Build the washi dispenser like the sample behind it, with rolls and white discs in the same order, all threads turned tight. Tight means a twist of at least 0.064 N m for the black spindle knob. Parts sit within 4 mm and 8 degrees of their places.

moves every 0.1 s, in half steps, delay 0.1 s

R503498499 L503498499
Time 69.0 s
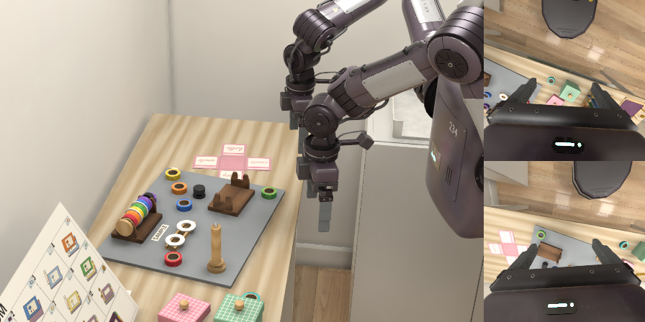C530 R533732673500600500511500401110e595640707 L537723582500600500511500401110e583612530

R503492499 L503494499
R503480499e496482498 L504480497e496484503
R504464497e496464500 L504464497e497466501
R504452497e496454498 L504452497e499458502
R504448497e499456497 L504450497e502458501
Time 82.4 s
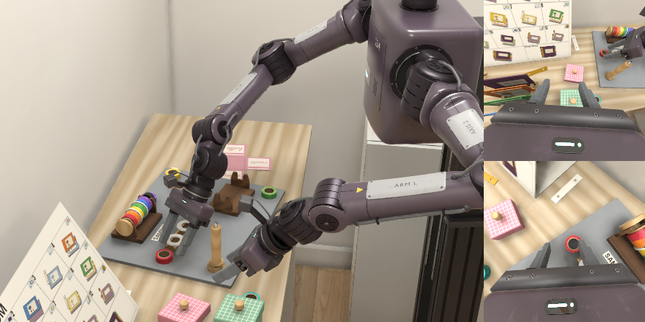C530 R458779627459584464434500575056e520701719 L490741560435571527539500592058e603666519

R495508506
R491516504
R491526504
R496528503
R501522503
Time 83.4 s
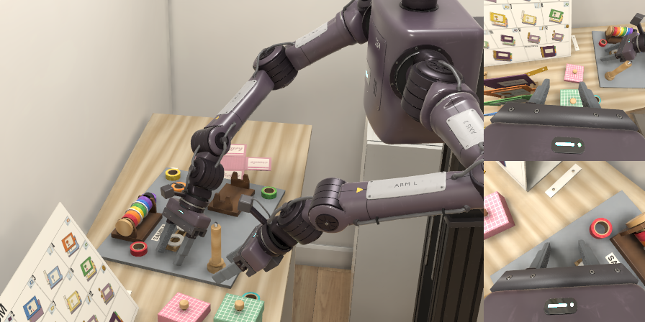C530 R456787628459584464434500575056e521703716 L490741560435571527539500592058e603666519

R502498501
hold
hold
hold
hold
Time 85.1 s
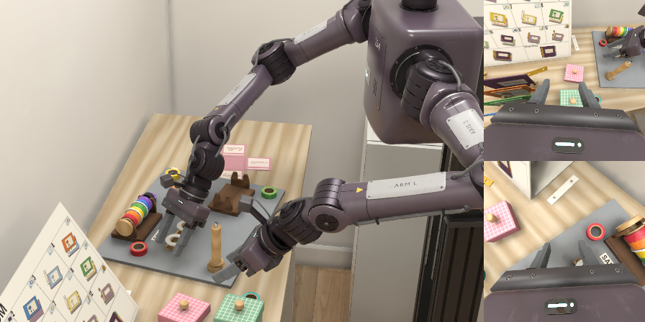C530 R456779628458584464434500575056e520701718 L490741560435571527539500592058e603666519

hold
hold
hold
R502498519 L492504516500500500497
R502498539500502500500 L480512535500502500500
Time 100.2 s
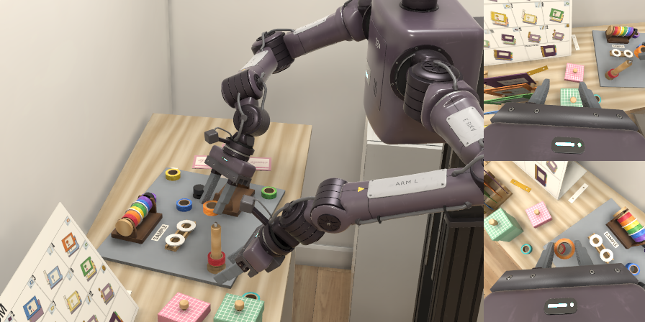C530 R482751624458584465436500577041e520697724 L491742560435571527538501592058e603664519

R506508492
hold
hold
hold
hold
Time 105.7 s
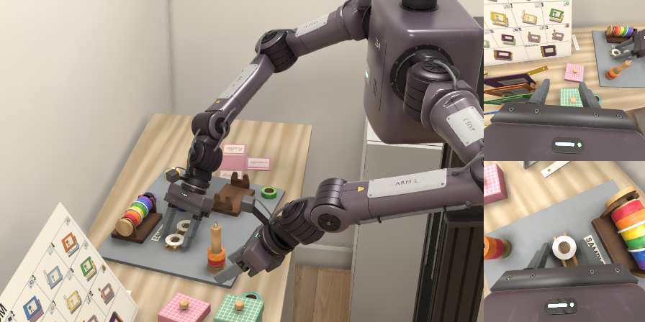C530 R459787644466584457422500562062e523698731 L491741560435571527538501592058e603664519

hold
hold
hold
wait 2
R504486502
R504470502
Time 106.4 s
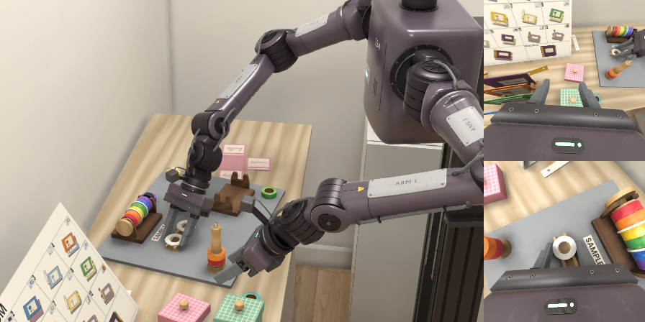C530 R459786644466584457422500562047e523698731 L491741560435571527538501592058e603664519

R502444501
R505424498
R513408491500502500500
R522404482
R535410471500506500500
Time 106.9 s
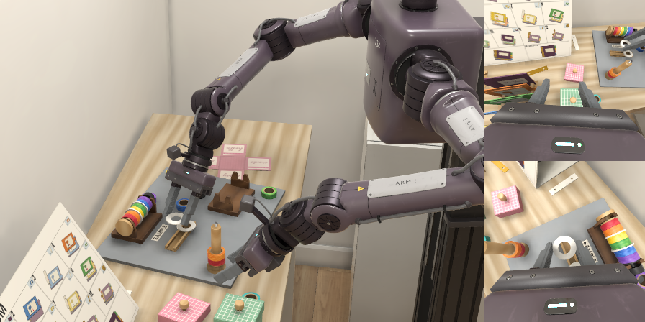C530 R461768643466584457422500563047e521692736 L491741560435571527538501592058e603664519

R548420459500510500500
R560440448500512500500
R568462440501514498500
R571488440500514500500
R567508444500514500500
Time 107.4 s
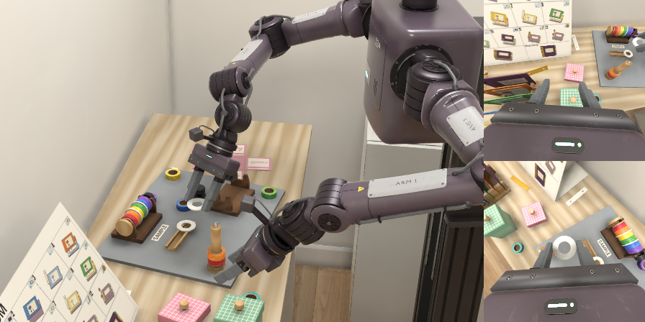C530 R475751629461584461430500571047e518689732 L491741560435571527538501592058e603664519

R549518462500510500500
R527518478
R513512493500502500500
hold
hold
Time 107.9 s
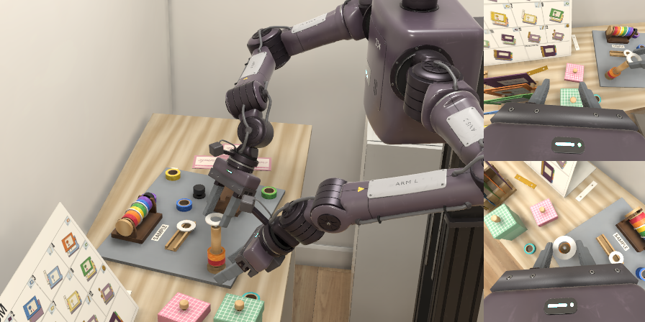C530 R484755621459584464434500575047e517694723 L491741560435571527538501592058e603664519

hold
R502506501
R502512501
R504520502
R503530504
R501546503
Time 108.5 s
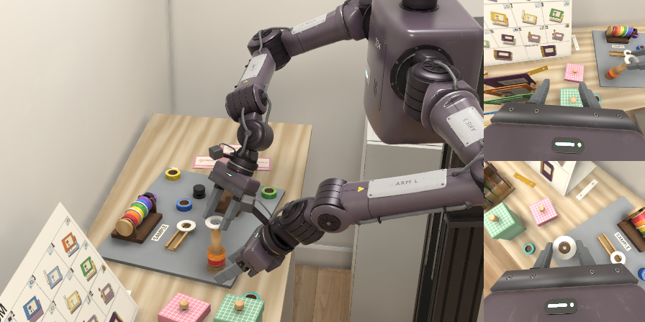C530 R484758621459584464434500575047e518694723 L491741560435571527538501592058e603664519

R501558503
R504564502
R502560501
R504542502
R503520504500500500515
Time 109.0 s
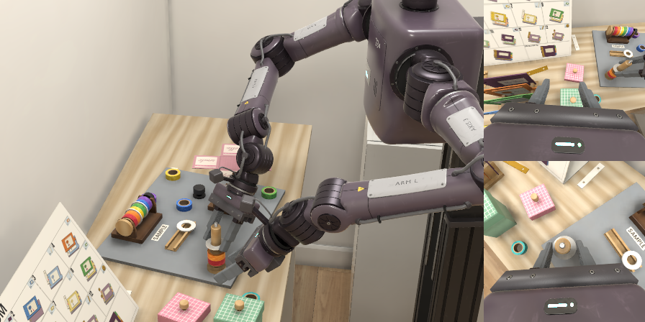C530 R484774621459584464434500575047e520699722 L491741560435571527538501592058e603664519

hold
R502500501
hold
hold
hold
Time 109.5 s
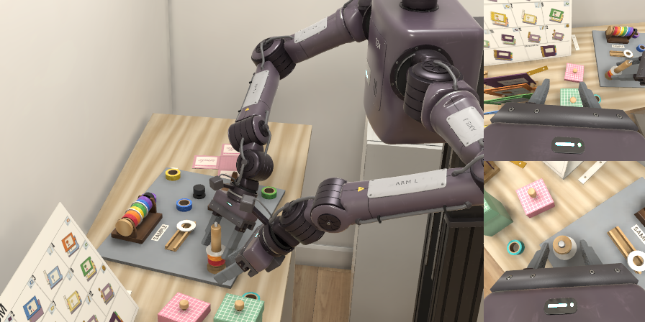C530 R484777621459584464434500575062e520700722 L491741560435571527538501592058e603664519

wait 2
R510488516
R518476531
R523466556
R524464582500500500494
R513470598
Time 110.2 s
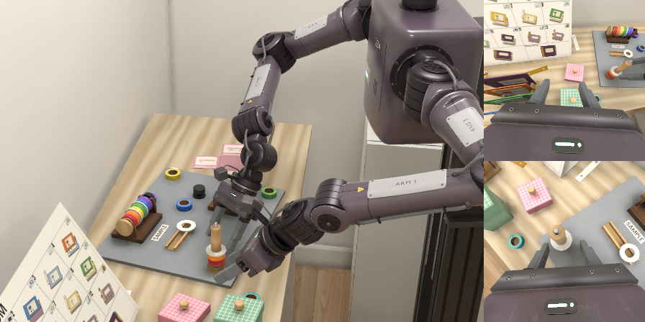C530 R487772628459584464434500575062e521698729 L491742560435571527538500592058e603664519

R499480605
R484488606
R476494605
R470498604
R464500603
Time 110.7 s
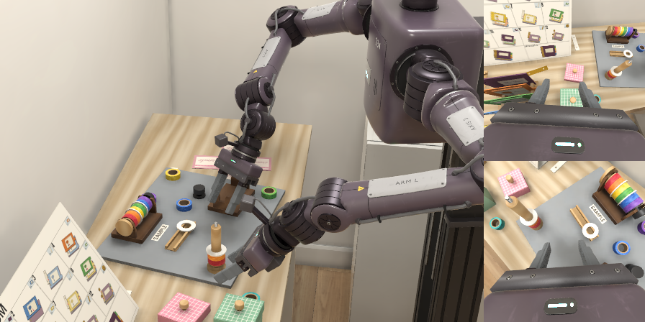C530 R486767656459584464434500575056e531689753 L491741560435571527538501592058e603664519

R459504603e537466546
R457508602
R454510600
R451512596
R449512595
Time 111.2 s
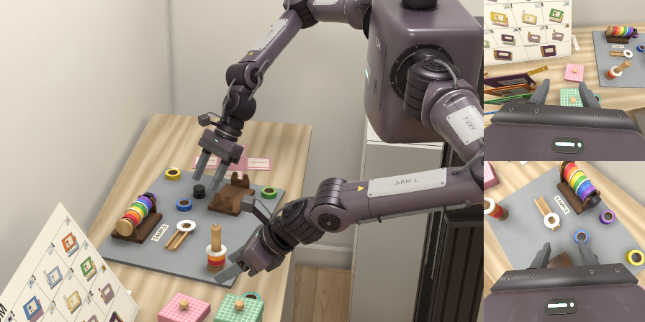C530 R474769683459584464434500575056e542680766 L491741560435571527538501592058e603663519

R449516595
R448518593
R449522591
R449526586
R454530578
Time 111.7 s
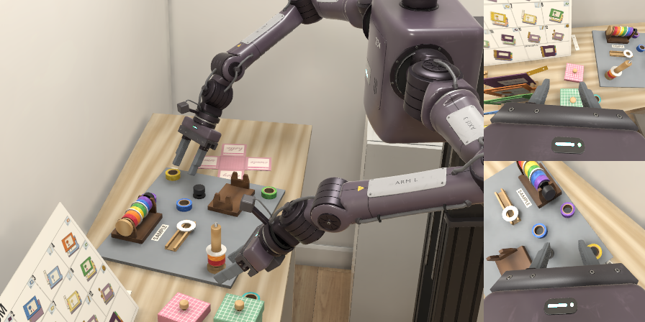C530 R459774709459584464434500575056e545679768 L491741560435571527538501592058e603663519

R467526555
R482518531
R493508514
hold
R503500499
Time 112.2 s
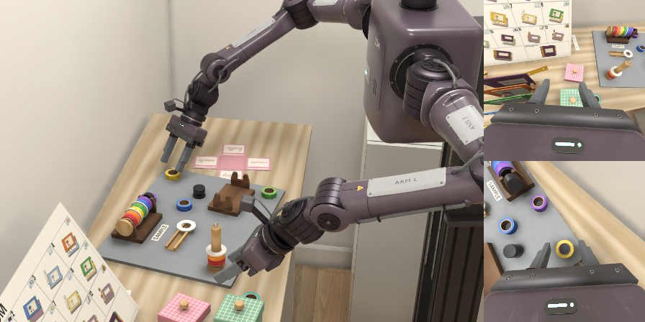C530 R451780722459584464434500575056e542681765 L491741560435571527538501592058e603663519

hold
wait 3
R503498499
hold
hold
R502512501
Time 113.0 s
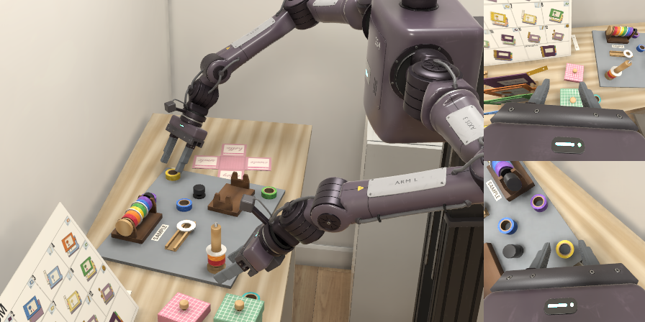C530 R451780722459584464434500575056e542682765 L491741560435571527538501592058e603663519

R502524501
R504528500
R502524501
R502514501
R503504499
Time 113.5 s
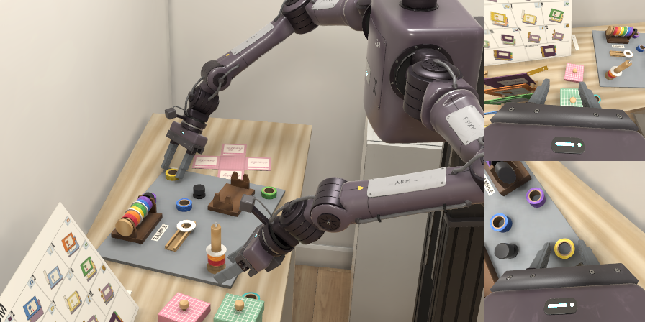C530 R451786722459584464434500575056e540684763 L491741560435571527538501592058e603663519

hold
R502498501499500502483
hold
hold
hold
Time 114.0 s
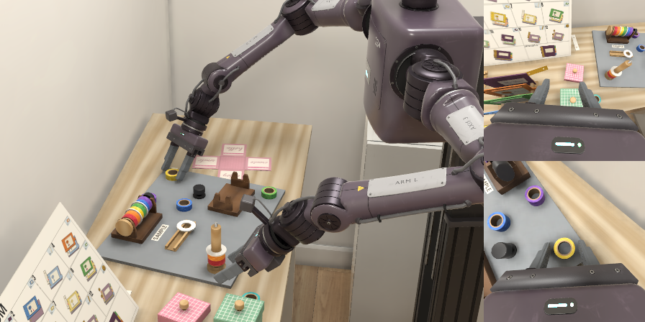C530 R451787722459584464434500575055e541685763 L491741560435571527538501592058e603663519

hold
hold
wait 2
R505486491
R508472479
R516458454
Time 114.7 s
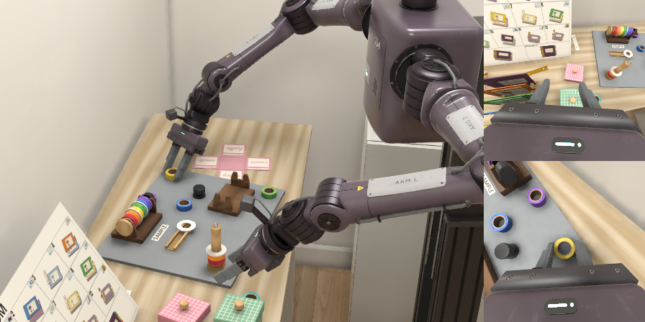C530 R452785721459584464434500575040e541684763 L491741560435571527538501592058e603663519

R525452428e498478508
R531450413e494480504
R533452404e489494495
R534456403
R535458401
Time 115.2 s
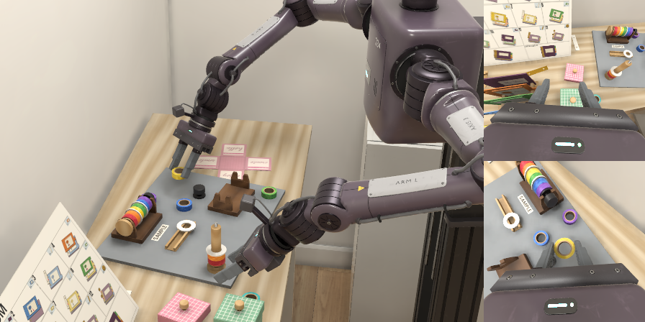C530 R459772699459584464434500575040e541680765 L491741560435571527538501592058e603664519

R532458402
R534460403
R535460401
R535460401
R535464401
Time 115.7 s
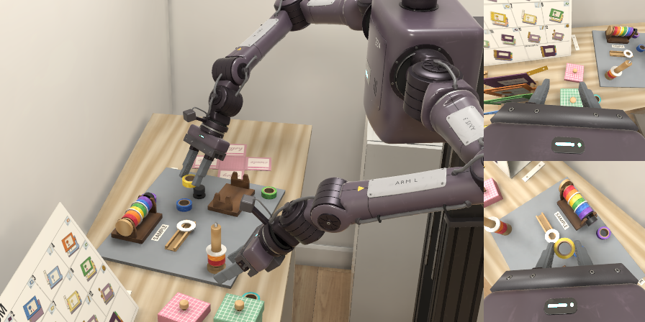C530 R468761672459584464434500575040e535681760 L491741560435571527538501592058e603663519

R533466400e450506443
R535466401e448502435
R535468401
R535472401
R535476401
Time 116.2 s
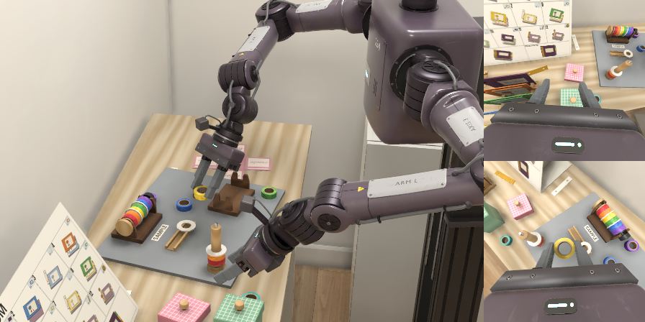C530 R476753644459584464434500575040e522683745 L491742560435571527538501592058e603664519

R535488405
R531498413
R522508439
R514512469
R507508490
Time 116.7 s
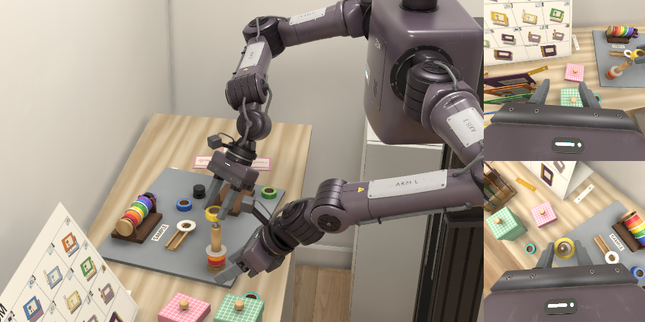C530 R483752622459584464434500575040e514686723 L491742560435571527538500592058e603664519

hold
hold
hold
R501504503
R501512503
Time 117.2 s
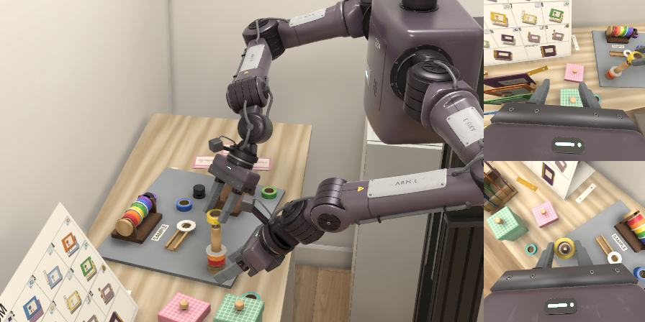C530 R484753621459584464434500575040e514687722 L491741560435571527538501592058e603664519

R503520504
R503528504
R503544504
R501556503
R502560501
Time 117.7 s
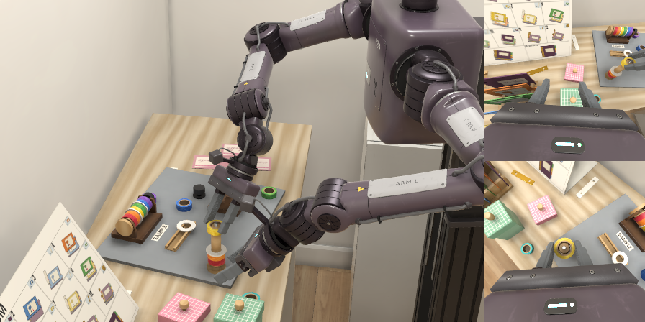C530 R484762621459584464434500575040e515690722 L491741560435571527538501592058e603664519

R504558502
R503540504
R501520503500500500515
hold
hold
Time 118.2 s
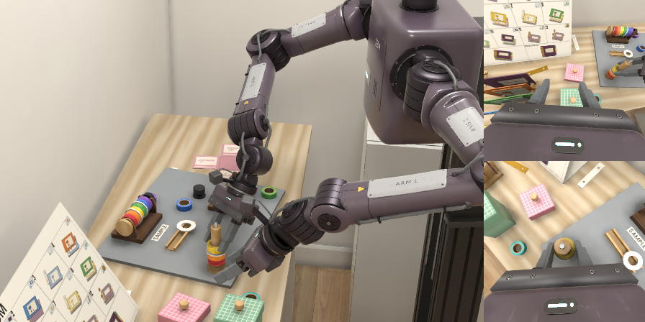C530 R484773621459584464434500575040e517694721 L491741560435571527538501592058e603664519

hold
hold
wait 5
R503498504
hold
hold
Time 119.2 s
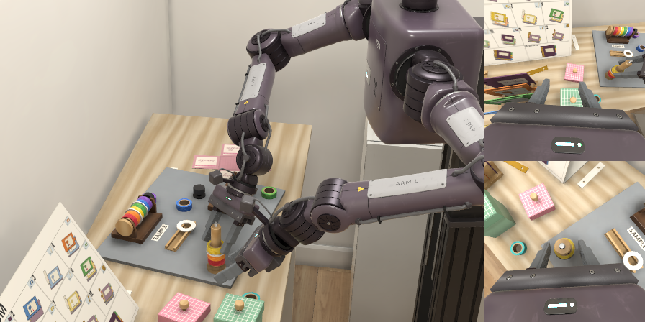C530 R484773621459584464434500575055e517694721 L491741560435571527538501592058e603664519

hold
R509490513
R520482528
R535478551
R545480574500502500500
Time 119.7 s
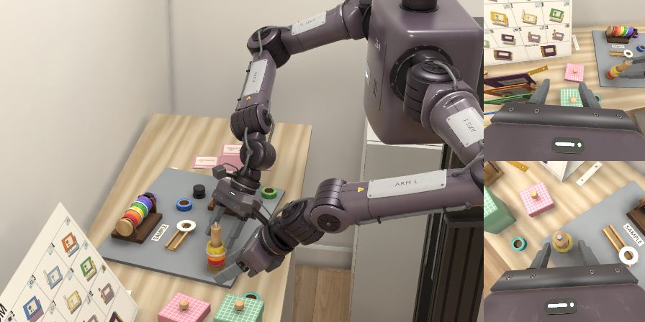C530 R488770627459584464434500575055e518693728 L491742560435571527538500592058e603664519

R549490590500504500500
R546498595500504500500
R543504596500506500500
R541508597500506500500
R539512596500506500500
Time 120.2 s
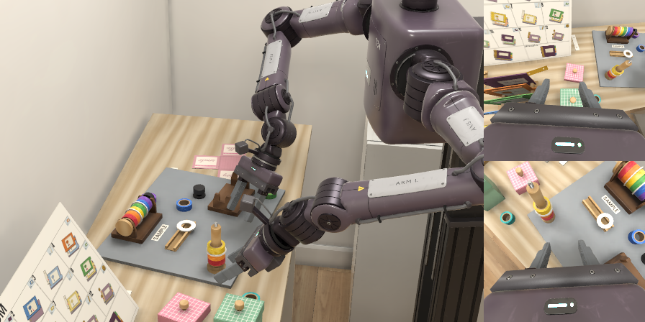C530 R499769650457584466438500578055e527689747 L491741560435571527538501592058e603664519

R538514598500508500500e563470575
R538516598500508500500e566466569
R535516599500508500500
R535518599500508500500
R535522599500506500500
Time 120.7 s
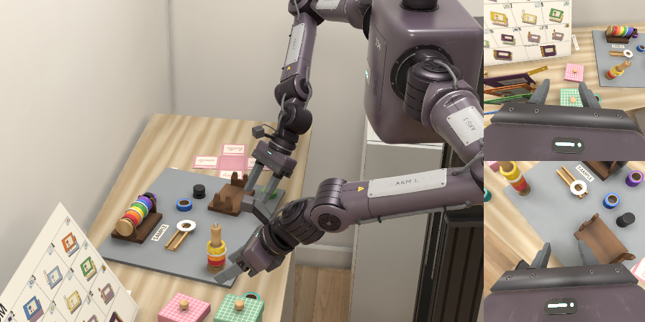C530 R509773676455584469443500582055e545681767 L491741560435571527538501592058e603664519

R533524595500506500500
R530524587500506500500
R522520567500506500500
R513514540
R508508520
